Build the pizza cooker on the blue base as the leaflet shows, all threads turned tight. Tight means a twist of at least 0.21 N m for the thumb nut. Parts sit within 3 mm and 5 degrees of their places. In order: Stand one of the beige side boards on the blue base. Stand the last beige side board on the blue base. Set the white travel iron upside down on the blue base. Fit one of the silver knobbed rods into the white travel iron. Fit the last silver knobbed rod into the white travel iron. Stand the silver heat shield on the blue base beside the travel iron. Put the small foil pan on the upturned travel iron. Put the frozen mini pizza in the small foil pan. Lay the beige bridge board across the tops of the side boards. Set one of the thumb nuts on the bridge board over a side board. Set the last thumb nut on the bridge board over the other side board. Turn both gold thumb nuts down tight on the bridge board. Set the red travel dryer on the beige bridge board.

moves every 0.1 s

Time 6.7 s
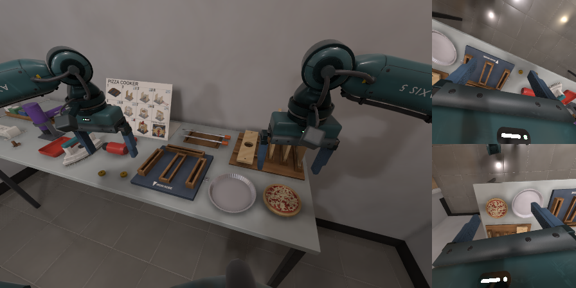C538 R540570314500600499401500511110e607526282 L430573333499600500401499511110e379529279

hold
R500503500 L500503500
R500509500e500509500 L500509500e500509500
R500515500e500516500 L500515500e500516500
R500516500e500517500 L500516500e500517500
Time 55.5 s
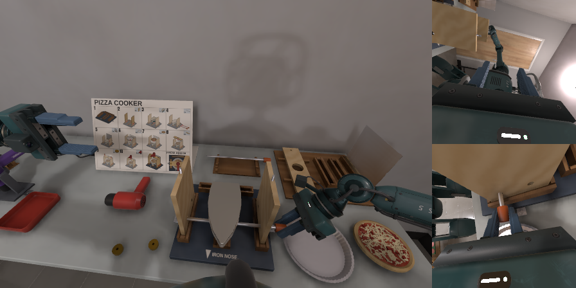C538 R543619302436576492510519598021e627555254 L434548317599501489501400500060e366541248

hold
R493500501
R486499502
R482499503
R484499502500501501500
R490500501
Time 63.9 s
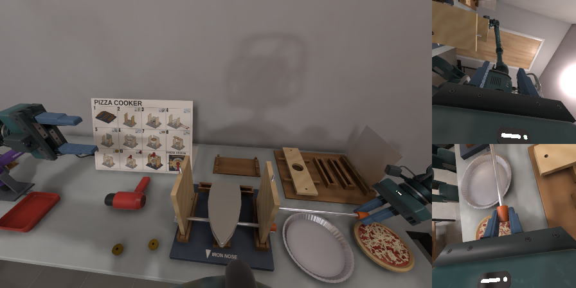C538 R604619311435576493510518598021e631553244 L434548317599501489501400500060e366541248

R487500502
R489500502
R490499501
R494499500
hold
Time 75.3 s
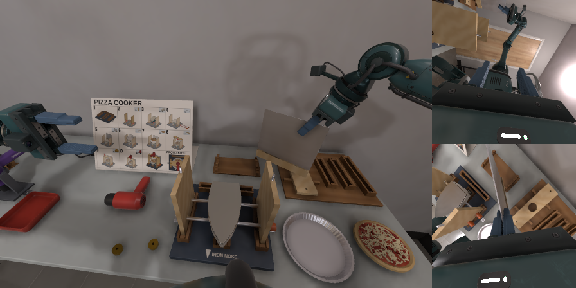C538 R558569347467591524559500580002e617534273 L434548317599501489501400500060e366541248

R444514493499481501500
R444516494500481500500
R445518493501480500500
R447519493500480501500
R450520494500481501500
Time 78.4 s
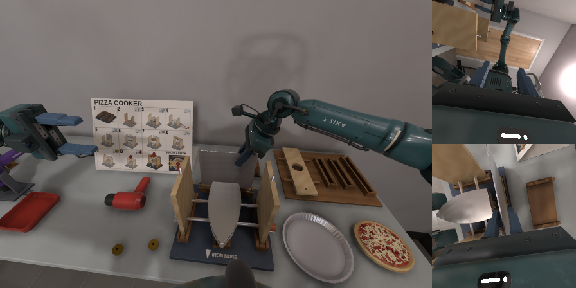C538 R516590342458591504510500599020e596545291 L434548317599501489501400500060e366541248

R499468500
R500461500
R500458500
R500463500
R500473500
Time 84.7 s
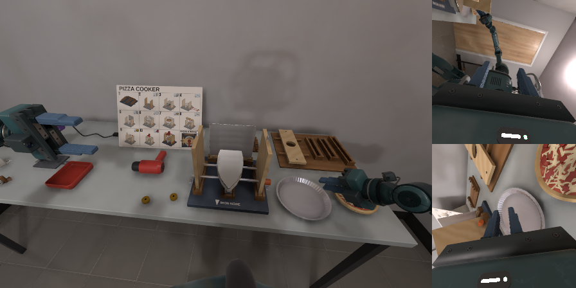C538 R592616338464566566557572460020e632556235 L434549317599501489501400500060e366541248

R511511467485499504500
R507506470487498504500
R504503474489498504500
R502502478491498504500
R501501482493498504500
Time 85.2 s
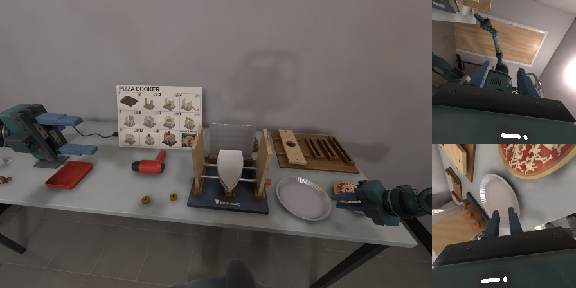C538 R595618324457575551553566447020e634550228 L434549317599501489501400500060e366541248

R501500486495498503500
R501499490497499502500
R500499494498499501500
hold
hold
hold
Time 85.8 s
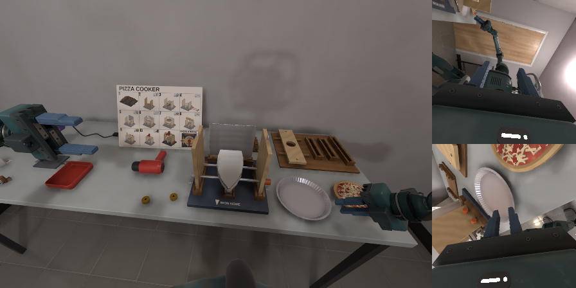C538 R595618320454576547552565445020e634549226 L434549317599501489501400500060e366541248

hold
hold
R499500501
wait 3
R500508500500500500496
R500517500
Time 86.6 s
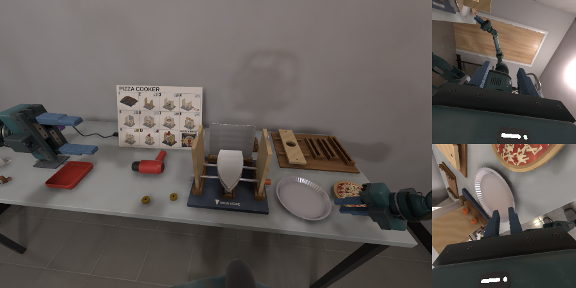C538 R595619320454576547553565445017e634549227 L434549317599501489501400500060e366541248

R499523500
R499523501
R497519503
R495515505500501499500
R493509507
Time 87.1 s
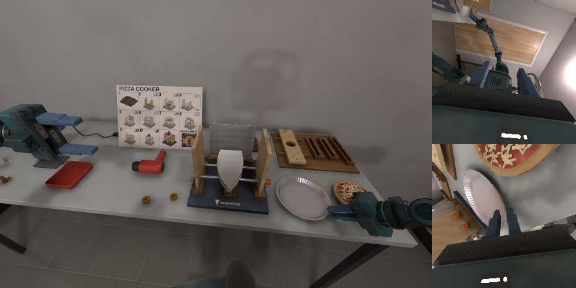C538 R594630321455576547552565445016e633555230 L434548317599501489501400500060e366541248

R493504508
R496501505
hold
R500500500
R500500500500500500497
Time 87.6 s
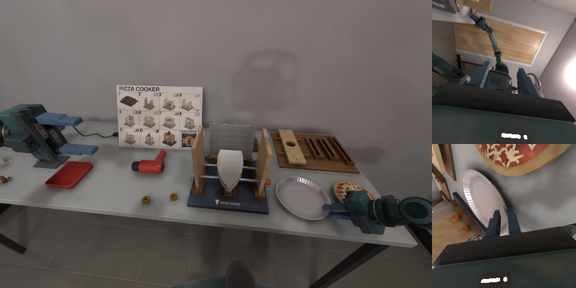C538 R592631324455576547553565445016e632556232 L434548317599501489501400500060e366541248

hold
R500500500500500500497
hold
R500500500500500500497
hold
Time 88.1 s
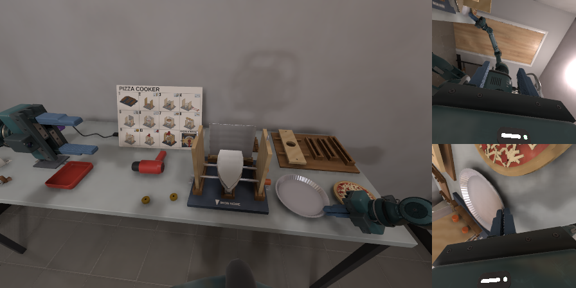C538 R592631324455576547553565445004e632556232 L434549317599501489501400500060e366541248

R500500500500500500497
hold
hold
R500500500500500500506
hold
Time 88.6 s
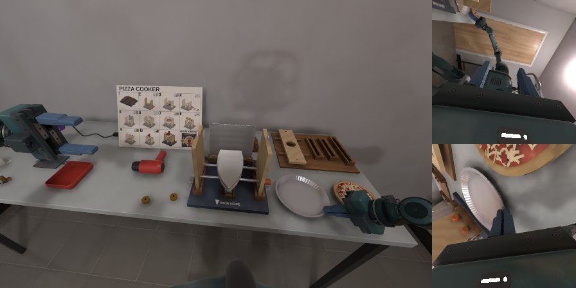C538 R592631324455576547553565445003e632556232 L434549317599501489501400500060e366541248

hold
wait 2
R500488500
R500475499
R498459498500501500500
R495449497500502501500
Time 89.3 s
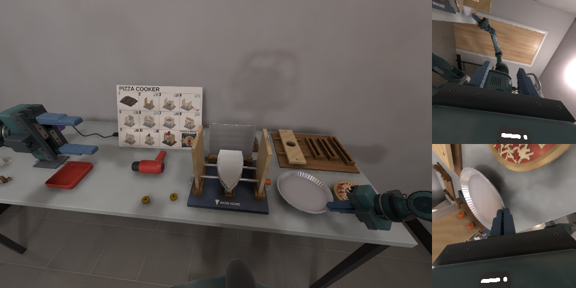C538 R592621323456576547552565445003e633552229 L434549317599501489501400500060e366541248

R494443497500503500500
R494442497500504500500
R492442497500504500500
R490443497500504500500
R485444497500505500500
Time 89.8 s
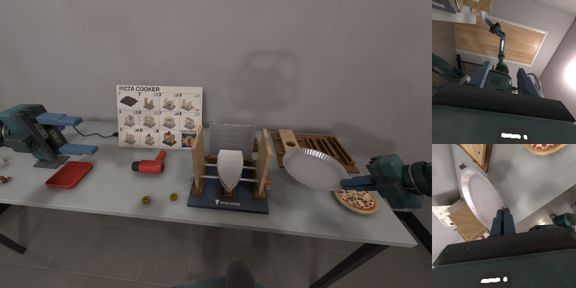C538 R588591322459576550549564441003e634543223 L434549317599501489501400500060e366541248

R479446499500505500500
R472449500500505501500
R466454502500504501500
R461459504500504500500
R456462505500504500500
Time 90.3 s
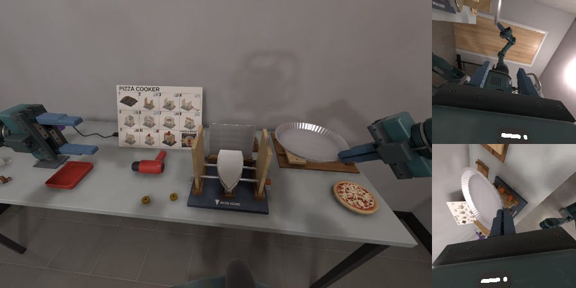C538 R573566322464577553543564437003e634545234 L434548317599501489501400500060e366541248

R453466506500505500500
R451468506501505500500
R451470506501504501500
R451470506500504501500
R450472506500504500500e465479556
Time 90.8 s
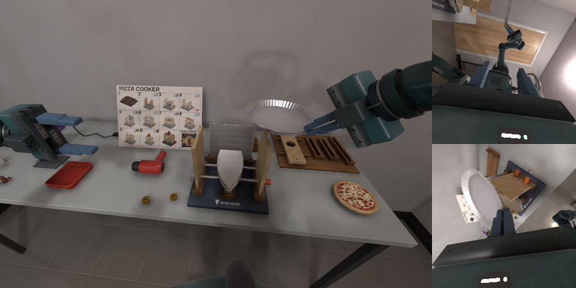C538 R548549325468576556538565434003e623545265 L434548317599501489501400500060e366541248

R448477506500505500500
R448492508500506501500
R450509509500507501500
R461529508500507500500
R473545507501506500500
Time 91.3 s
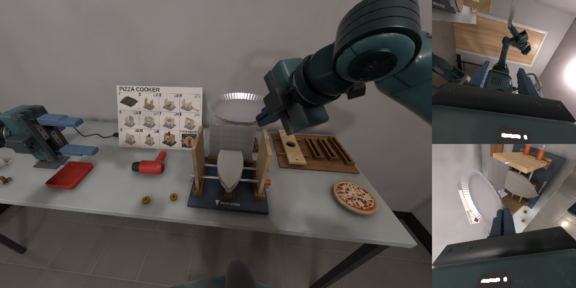C538 R523549329475577559531564430003e603540286 L434549317599501489501400500060e366541248

R485555506500505500500
R492558505500504500500
R496558504500504500500
R497558504500504500500
R497557504500504500500
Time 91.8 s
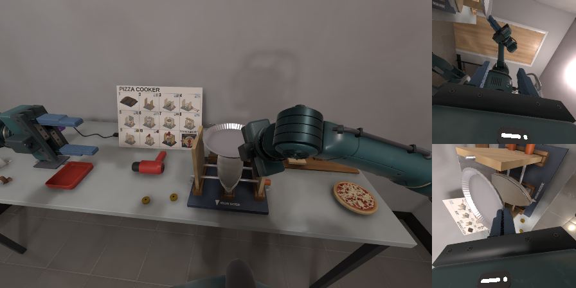C538 R518579332480577561525564428003e600555287 L434549317599501489501400500060e366541248

R497556504500504500500
R497546503500503500500
R498532502500502500500
R499517501e500506499
hold
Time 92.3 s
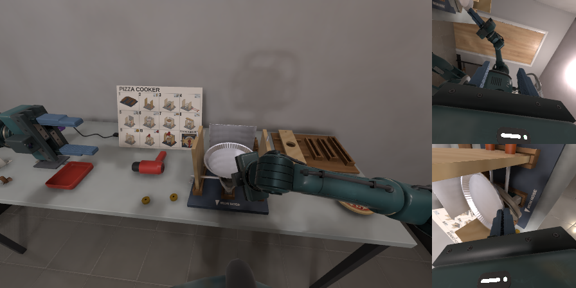C538 R516599333483577562522564426003e599566284 L434549317599501489501400500060e366541248

hold
hold
R500503500501500500500
R500507501502500500500
R500508501
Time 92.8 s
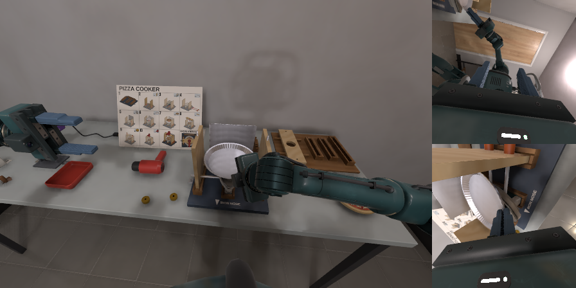C538 R517600333484576563522565427003e599566284 L434548317599501489501400500060e366541248

R500506500501500500500
R500503500
hold
hold
R500501500500500500515
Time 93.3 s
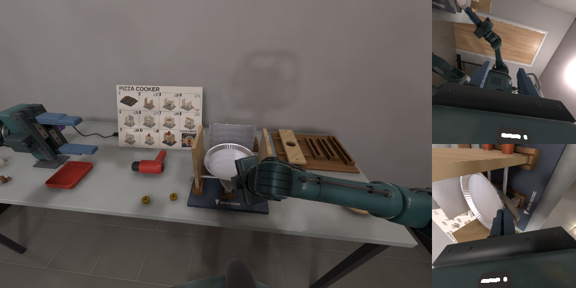C538 R517602333483575564522566428003e599567284 L434548317599501489501400500060e366541248

hold
hold
hold
R501497498
R502492495
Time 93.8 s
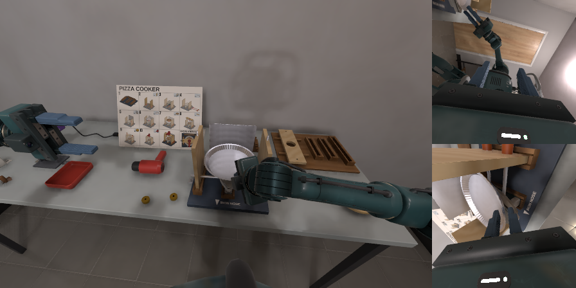C538 R517602333484575564522566428018e599567284 L434548317599501489501400500060e366541248

R502488492
R502488491
R502491493
R501495496
hold
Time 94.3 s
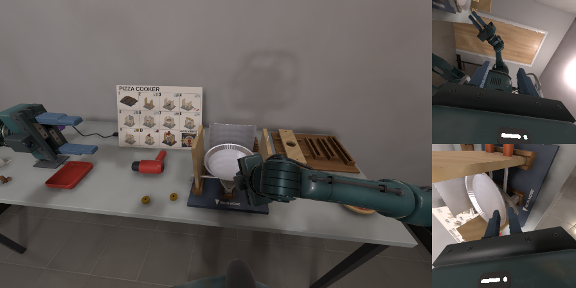C538 R518597330483575564522566428018e600565284 L434548317599501489501400500060e366541248

hold
hold
R501490495
R505480491
R521478494503501500500
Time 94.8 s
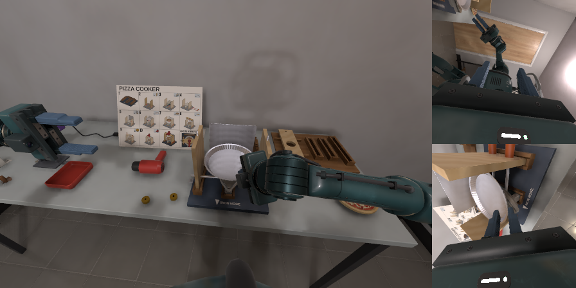C538 R519592327483575564522566428018e601563284 L434548317599501489501400500060e366541248

R538485499506502500500
R551494505508503501500
R556501510509503502500
R557505512510503502500
R558506510510503502500
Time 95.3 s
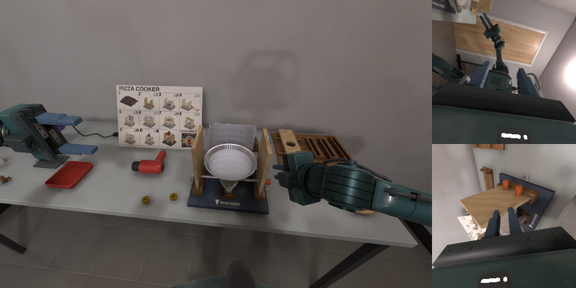C538 R546590331485564576516577438018e621560263 L434548317599501489501400500060e366541248

R558508506510502502500
R558509502510502502540
R557511496510503502540
R556512491510504502540
R554514485510503502540
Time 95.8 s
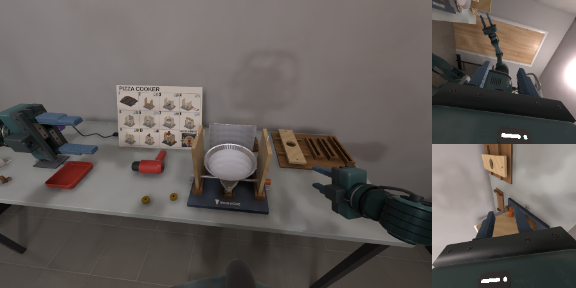C538 R576596330488548587511587453046e633552232 L434548317599501489501400500060e366541248

R552516481510503502540
R547516481509502502540
R544516484509502502540
R544516486509502502540
R545516488509503502533
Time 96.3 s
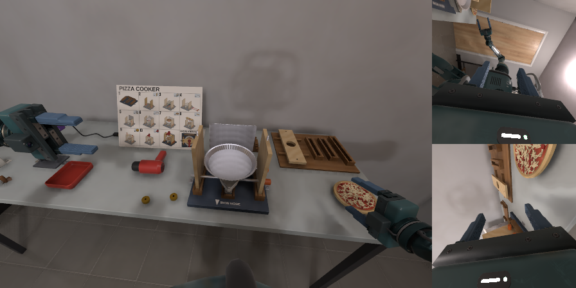C538 R601604320490534594506594467091e634541217 L434548317599501489501400500060e366541248

R547516490509503502500
R549518492509502502500
R547518494509502502500
R538515496507502502500
R525509498505501501500
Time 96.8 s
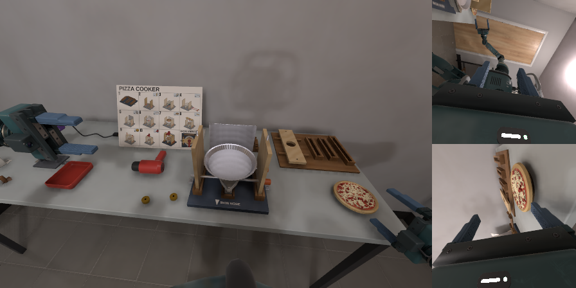C538 R623613317493520598502598480110e634542217 L434548317599501489501400500060e366541248

R512504499
hold
hold
R500505505500501500500
R500511509
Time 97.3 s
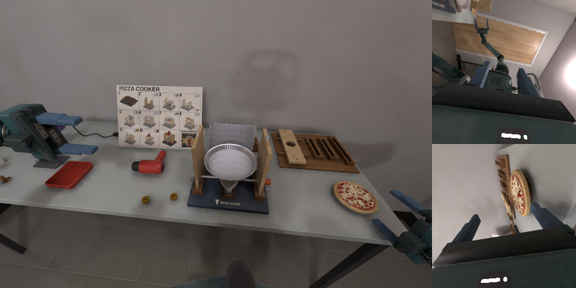C538 R625615318494518598502598482110e634544218 L434548317599501489501400500060e366541248

R500513510
R500511508
R500507509
R499503512
R499502514500500501500
